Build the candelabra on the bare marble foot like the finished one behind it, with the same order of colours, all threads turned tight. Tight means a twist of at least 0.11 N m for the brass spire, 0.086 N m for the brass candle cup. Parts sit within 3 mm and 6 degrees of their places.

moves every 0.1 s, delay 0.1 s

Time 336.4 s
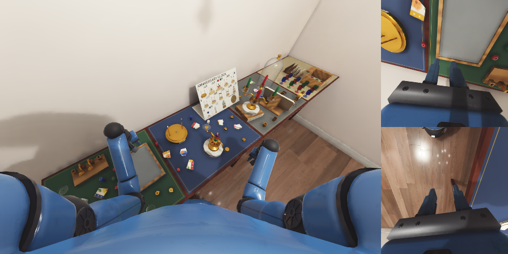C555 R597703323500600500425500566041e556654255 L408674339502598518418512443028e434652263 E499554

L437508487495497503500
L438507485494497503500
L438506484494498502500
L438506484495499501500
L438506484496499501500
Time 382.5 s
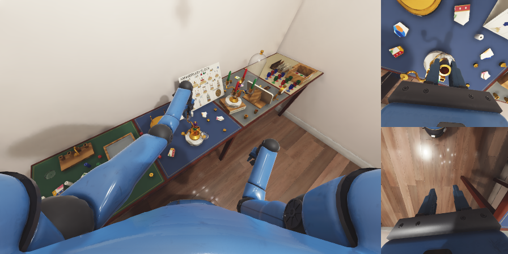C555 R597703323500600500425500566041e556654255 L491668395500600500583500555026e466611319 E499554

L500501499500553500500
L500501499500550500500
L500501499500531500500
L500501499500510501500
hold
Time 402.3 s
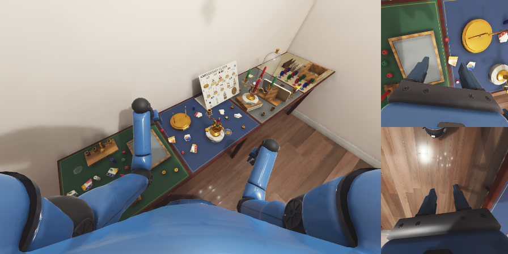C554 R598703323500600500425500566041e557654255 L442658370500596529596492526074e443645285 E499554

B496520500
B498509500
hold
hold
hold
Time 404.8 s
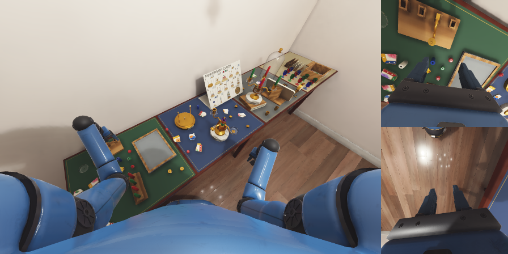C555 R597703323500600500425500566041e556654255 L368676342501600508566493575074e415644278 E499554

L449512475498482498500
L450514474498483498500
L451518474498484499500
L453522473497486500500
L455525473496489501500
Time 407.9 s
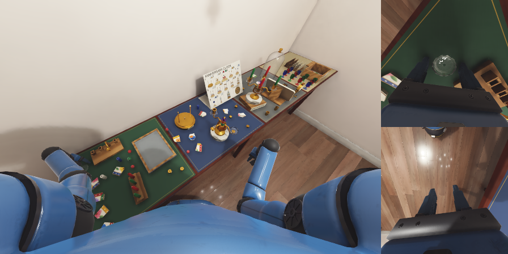C555 R597703323500600500425500566041e556654255 L322710318499600500528500596074e388629277 E499554

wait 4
L500499500500500500495
hold
hold
L500484499
L501467500501500499500
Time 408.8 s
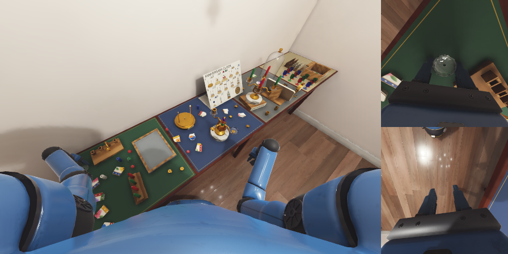C555 R597703323500600500425500566041e556654255 L323709317499600500528501596055e389630277 E499554

L506457503501502499500
L513455507500505500500
L528461517500510499500
L543470526500515498500
L551476530501516498500
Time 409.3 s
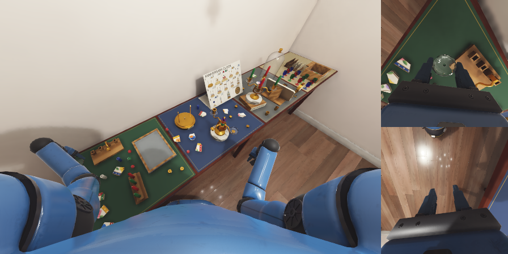C554 R597703323500600500425500566041e556654256 L331687323500600501538499592055e398636277 E499554

L553480531502514499500
L554483531502513499500
L555485530503514499500
L556490529504514499500
L558496528504515499500
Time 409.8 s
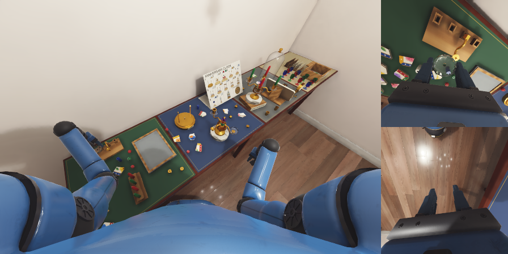C555 R597703323500600500425500566041e556654255 L361677339501600505562495578055e413642279 E499554

L559499527504515498500
L560499525504515498500
L560499523503515498500
L560499521503515498500
L561498520502515498500
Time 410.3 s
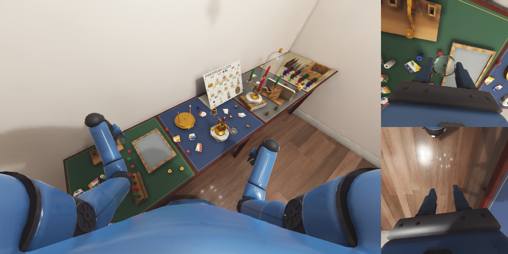C555 R597703323500600500425500566041e556654255 L394676353506599510581489557055e426646280 E499554

L561497519502515498500
L561497518502514498500
L561497516501514498500
L561496515500515499500
L561495513500514499500
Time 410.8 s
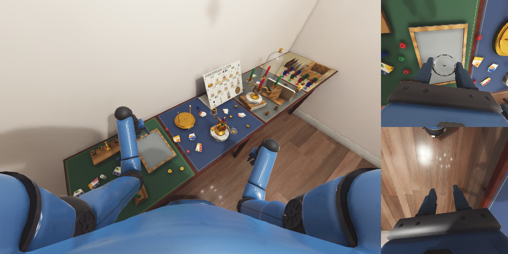C555 R597703323500600500425500566041e556654255 L429675362512599510594486532055e436646284 E499554

L562494512500514499500
L561493511500514500500
L561493510500514500500
L562492508500513500500
L561491507499512501500
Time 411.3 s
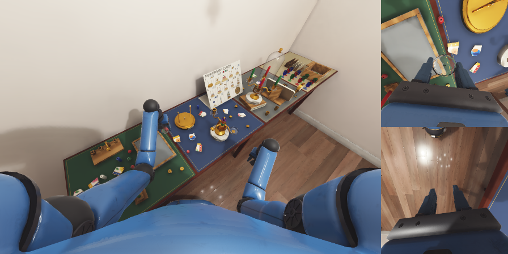C555 R597703323500600500425500566041e556654255 L463671368514599506599486505055e448641291 E499554

L561490506499512502500
L561488504499512502500
L560487502499512503500
L560486500498511503500
L560486498498510504500
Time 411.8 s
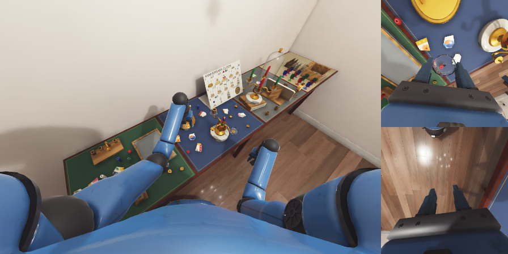C555 R597703323500600500425500566041e556654255 L498665370509600501598491482055e466631300 E499554

L559487496500510504500
L558488495501510504500
L550492495501508504500
L540496495501507503500
L521499497
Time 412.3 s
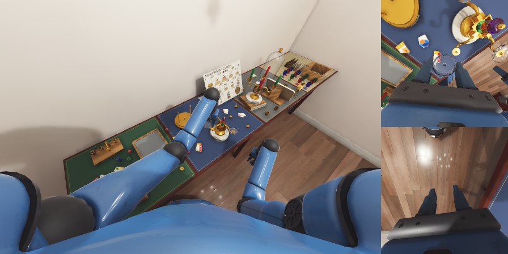C555 R597703323500600500425500566041e556654255 L528660368500600499594499465055e484618304 E499554

L506499499
hold
hold
L499500500
hold
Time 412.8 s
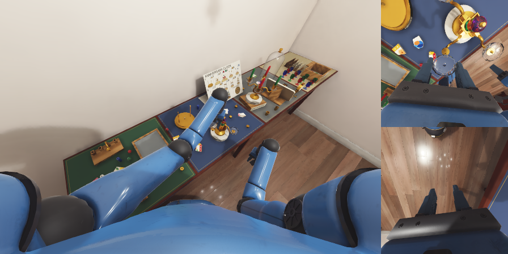C555 R597703323500600500425500566041e556654255 L532660367500600500593500463055e486617304 E499554

L501504502501500500500
L503511506
L503515508501500500500
L502516507
L501514504501500500500
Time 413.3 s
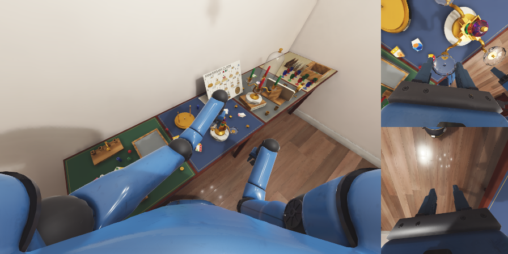C555 R597703323500600500425500566041e556654255 L533665370500600501593500463055e486615305 E499554

L501509501
L501506500
L500506500
L500507500
L500508500
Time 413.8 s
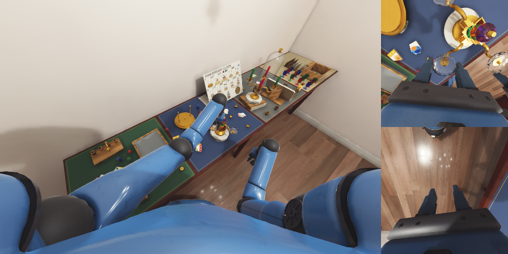C555 R597703323500600500425500566041e556654255 L533670371500600502593501463055e486615305 E499554

L500506500
hold
hold
L500500500500500500513
hold
hold
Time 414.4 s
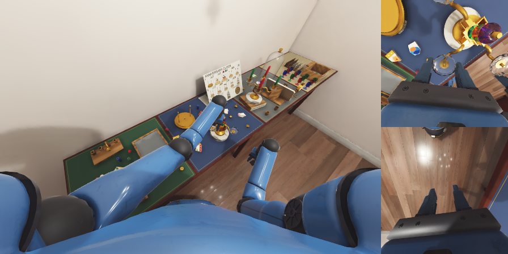C555 R597703323500600500425500566041e556654255 L534672371500600502593500463056e486615305 E499554

L500500500
hold
hold
L500486500
L496472500500498500500
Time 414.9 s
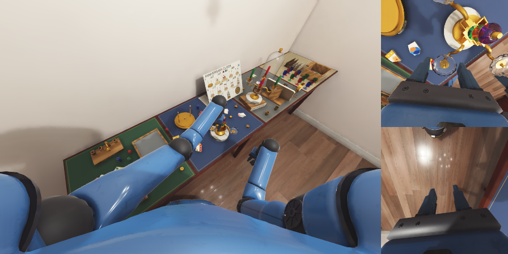C555 R597703323500600500425500566041e556654255 L534670371500600502593500463068e486615305 E499554

L480471502499488500500
L462478504498476500495
L449491505497468500500
L443504506497465501490
L441511506497463501500
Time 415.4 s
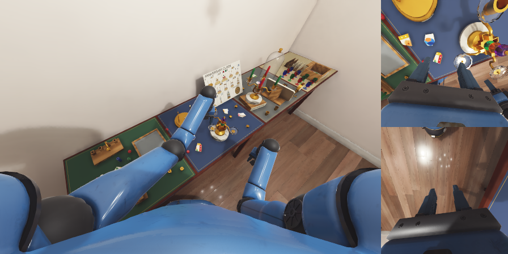C555 R597703323500600500425500566041e556654255 L512662373500600499600500509067e475622306 E499554

L442513505498463501485
L443514504499463502500
L443514503500462502496
L443514502500463502500
L443513501500463502495
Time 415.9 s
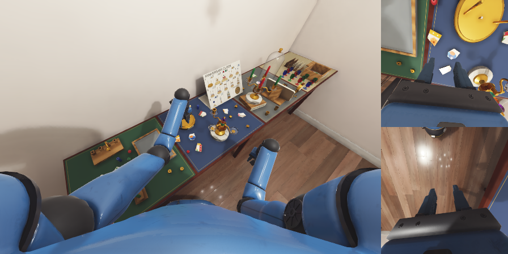C555 R597703323500600500425500566041e556654255 L480669376500600497568503573048e459631303 E499554

L443512500500463502500
L443511498500463502495
L444510496499463502500
L444508496499463502495
L445508494498463502500
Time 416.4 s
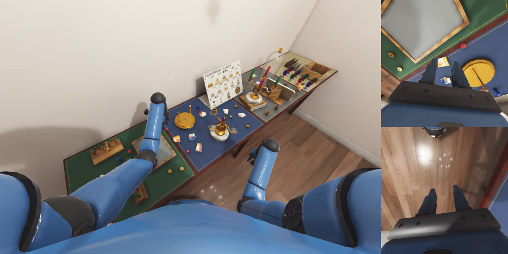C555 R597703323500600500425500566041e556654255 L448675375499600495503505600033e445636300 E499554

L444507493498463503496
L445506492498463503500
L445506491498463503500
L445505489497463503500
L445503488497463503500
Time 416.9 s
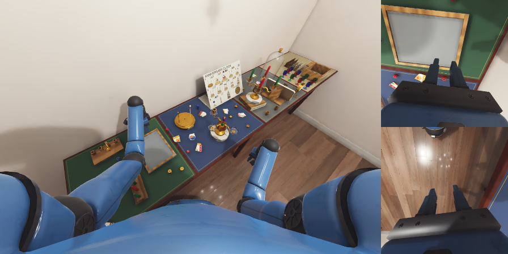C555 R597703323500600500425500566041e556654255 L417679370500600490435507576029e432636299 E499554

L445503488498463503500
L445503488499463503500
L445503488500463504500
L445503488501463504500
L444503489503463505500
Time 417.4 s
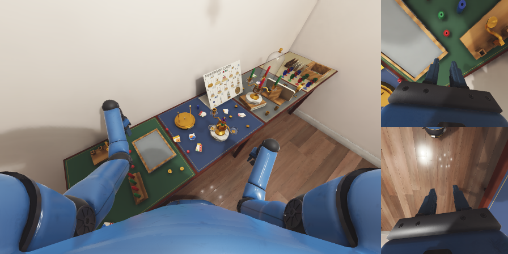C555 R597703323500600500425500566041e556654255 L386681364502599490401503514029e418633298 E499554

L444504488504464505500
L445506488505464504500
L446507488506464504500
L454507490506470503500
L465507492506477502500
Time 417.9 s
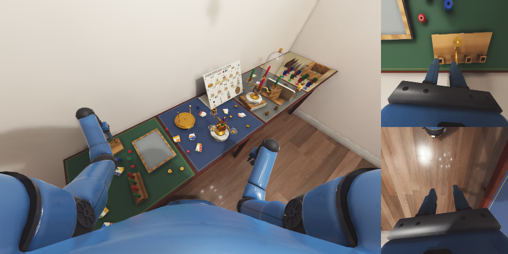C555 R597703323500600500425500566041e556654255 L356685358499600500414499449029e405630294 E499554

L481504496504487501500
L495501499
hold
hold
hold
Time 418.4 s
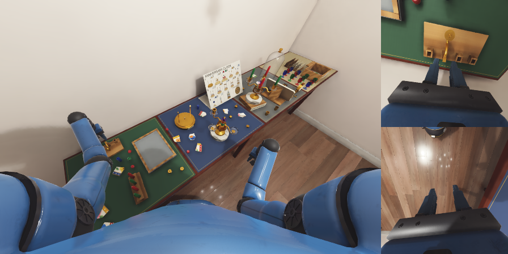C555 R597703323500600500425500566041e556654255 L351686357498600503421500439029e403630293 E499554

L500507499
L500514499499499500500
L500518499
L500519500
L500519499
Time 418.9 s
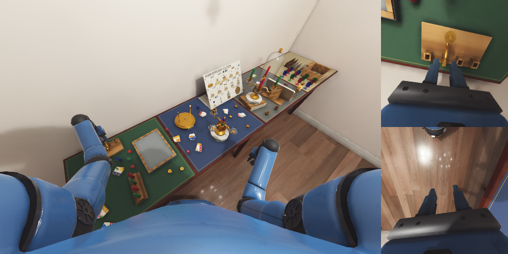C555 R597703323500600500425500566041e556654255 L351693356498600502421500439029e403630293 E499554

L500516499
L500512500
L500507500
L500503500
hold
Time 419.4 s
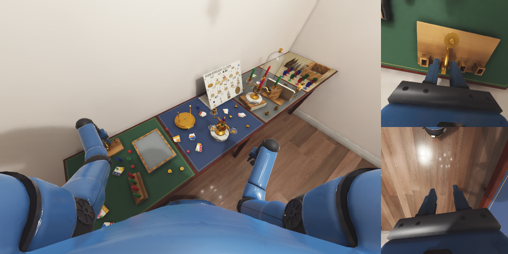C555 R597703323500600500425500566041e556654255 L351699356498600502421500439029e402629294 E499554

hold
L500499500500500500471
hold
hold
hold
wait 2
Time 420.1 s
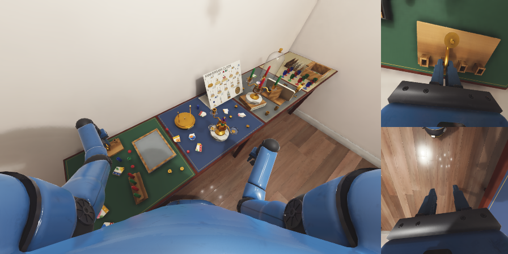C555 R597703323500600500425500566041e556654255 L351699356498600502421500439010e402629294 E499554

hold
hold
L500484499
L501467499
L505458501501500500500
L513457502501499500500
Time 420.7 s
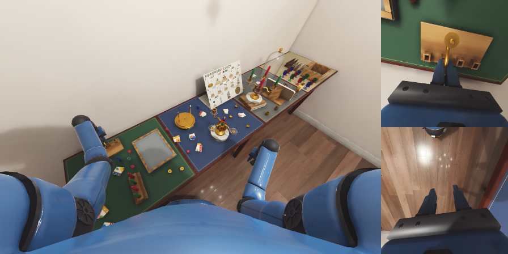C555 R597703323500600500425500566041e556654255 L352687356498600503421500439009e404631292 E499554

L530463506501496501500
L548472510501494501500
L557480511501494500500
L559485511502494500500
L560488511504494501500
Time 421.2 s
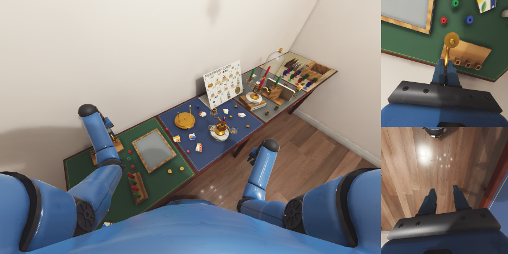C555 R597703323500600500425500566041e556654255 L377673361496600506427501431009e416638291 E499554

L560489511505495500500
L561488510505496499500
L561488509506496499500
L561488508507496499500
L561487508507496498500
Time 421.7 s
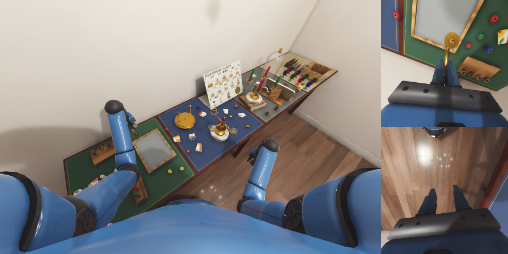C555 R597703323500600500425500566041e556654255 L411666366495598517434509426009e431643287 E499554

L561486508507496497500
L559486507508497496500
L551488505507498496500
L540490504505499497500
L522495502503499498500
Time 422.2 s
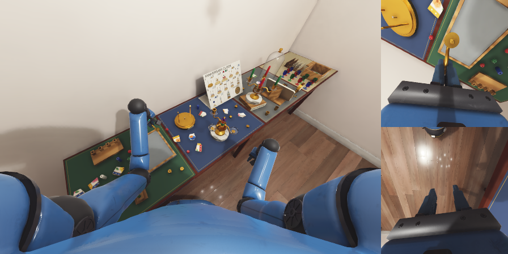C555 R597703323500600500425500566041e556654255 L440659369499596529438522424009e441645285 E499554

hold
hold
hold
L500499500
hold
hold
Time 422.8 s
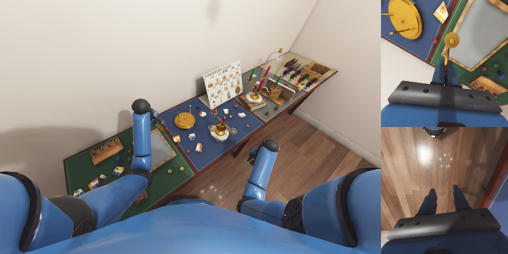C555 R597703323500600500425500566041e556654255 L442659369499596530439523424009e442645284 E499554

L500499500
hold
L500499500
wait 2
R500497500 L500497500
R500491500e500491500 L500490500e500491500
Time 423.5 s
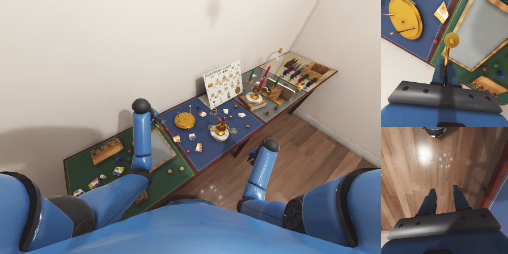C555 R597702323500600500425500566041e556654255 L442659370499596530439523424009e442645285 E499554

R500483500e500482500 L500482499e500482499
R500477499e500478500 L500477499e500478500
R500475499e500479500 L500475499e500478502
R500477500e500480500 L500476500e500479502
R500482500e500480500 L500481500e500480499
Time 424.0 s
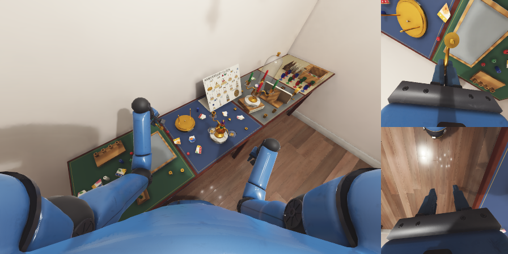C555 R597701323500600500425500566041e556654256 L442657370499595530439523424009e442645285 E499554

R500489500e500484499 L500489500e500485497
hold
hold
hold
hold
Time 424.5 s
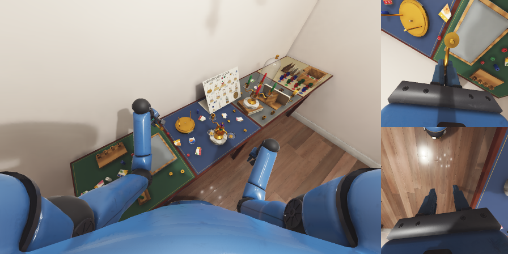C555 R597703323500600500425500566041e556654255 L442659369499596530439523424009e442645284 E499554

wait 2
B500496502
B500491505
B500486507
B500482509
B500477511
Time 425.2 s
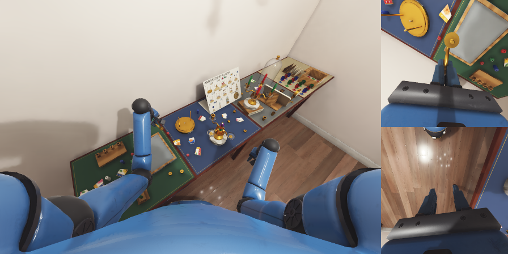C555 R598702323500600500425500566041e558654255 L442659370500596530439523424009e444645284 E499554

B499473513
B499469514
B500466516
B500462519
B500458521
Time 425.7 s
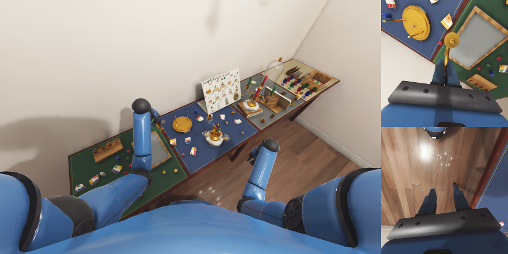C554 R597702323500600500425500566041e559654256 L442659370499595530439523424009e444645284 E499554

B500455522
B501452523
B500450524
B500447526
B500445527
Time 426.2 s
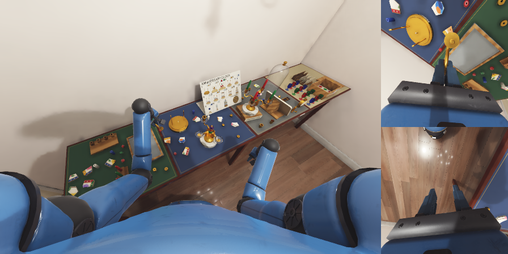C555 R597703323500600500425500566041e559654256 L442659369499596530439523424009e445645284 E499554

B501443527
B501442528
B501441529
B500441529
R500500500 B500441529
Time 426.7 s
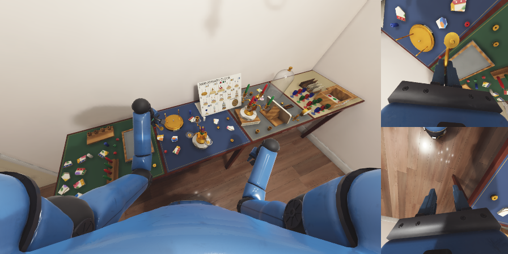C555 R597703323500600500425500566041e559654256 L442659370499595530439523424009e445645284 E499554

B500440529
B501440529
B501441529
B500442528
B500443527
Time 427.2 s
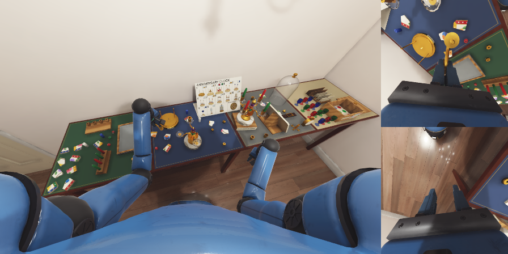C554 R597703323500600500425500566041e559654256 L442659370499595530439523424009e444645284 E499554

B500445527
B501447526
B500450525
B500453523
L499500500 B500455522
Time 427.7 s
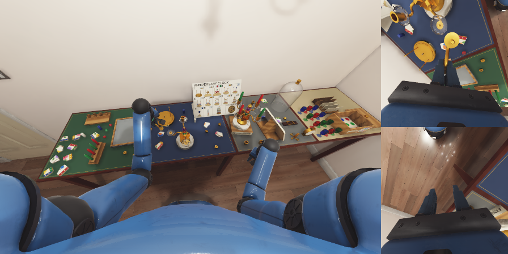C555 R597703323500600500425500566041e558654256 L442659370499595530439523424009e444645284 E499554

B500458520
B500462519
B500466517
B500469515
B500474512
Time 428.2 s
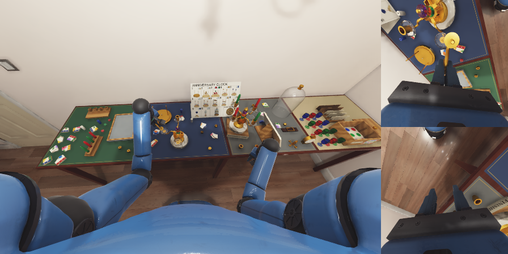C555 R597703323500600500425500566041e557654256 L442659370499595530439523424009e443645284 E499554

B500478511
B499482509
B499486507
B500491504
B500496502
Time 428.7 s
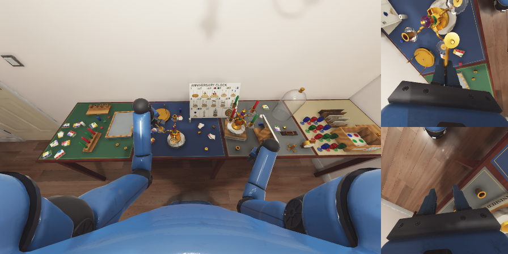C555 R597703323500600500425500566041e556654255 L442659369499596530439523424009e442645284 E499554

hold
hold
hold
hold
hold
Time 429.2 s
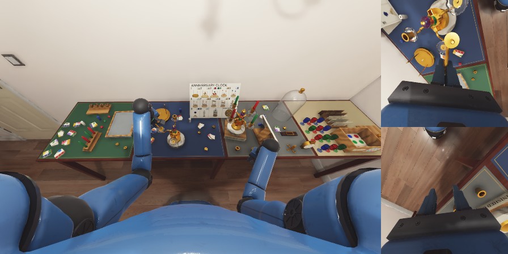C555 R597703323500600500425500566041e557654255 L442659369499596530439523424009e443645284 E499554

L504499501
L517500510502498497500
L532501520503495494500
L546502527503493491500
L554505529502491490500
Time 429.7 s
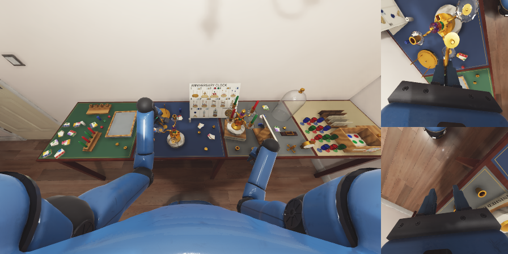C555 R597703323500600500425500566041e556654255 L452659376503595532445529422009e446643289 E499554

L557511525498487489500
L555519518493482489500
L543533504485477494500
L529543490479474499500
L513543483480476503500
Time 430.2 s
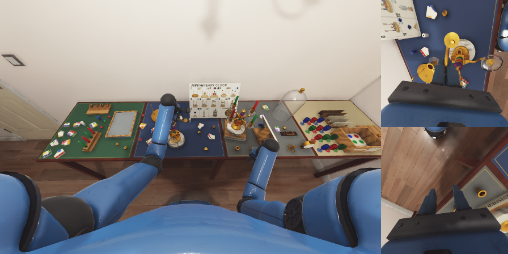C555 R597703323500600500425500566041e556654255 L479672384508598519479520404009e456635299 E499554

L501535483484482505500
L497519489491490504500
L499505496
hold
hold
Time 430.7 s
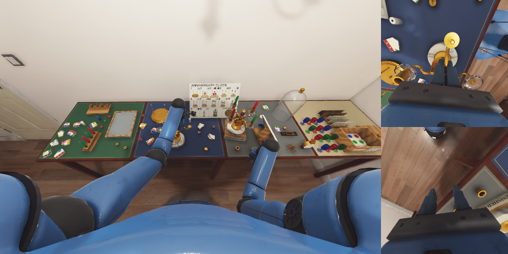C555 R597703323500600500425500566041e556654255 L480685378500600501501501400009e459633301 E499554

L492504500
L486509500499501499500
L490509500
L496506500
L500505500
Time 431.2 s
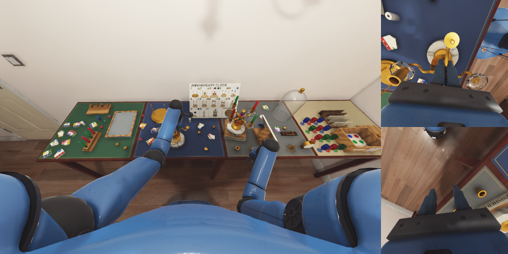C555 R597703323500600500425500566041e556654255 L477688378500600500500500400009e457633301 E499554

L501506500
L501509500
L500512499
L500510500
L500506500
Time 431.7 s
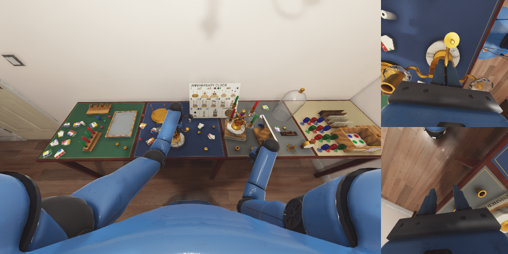C555 R597703323500600500425500566041e556654255 L477693378500600500500500400009e456633301 E499554

L500502500
hold
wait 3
L499500499
hold
hold
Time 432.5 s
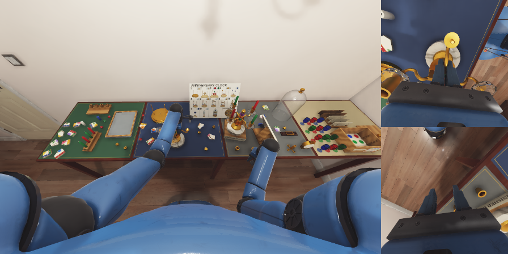C555 R597703323500600500425500566041e556654255 L476695378500600500500500400009e456634301 E499554

hold
L499501500500500500512
hold
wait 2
L500500500
hold
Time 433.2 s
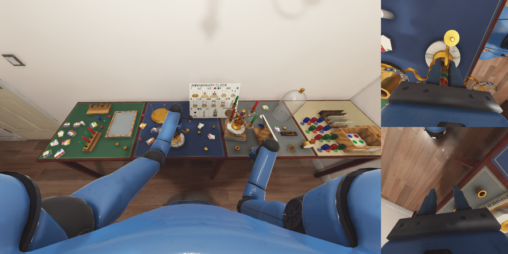C555 R597703323500600500425500566041e556654255 L476695378500600500500500400021e456634301 E499554

hold
hold
hold
R507503512500501500500 L501485500
R514507525500501500503 L502472500500499500500
R520510534500502500500 L507469500
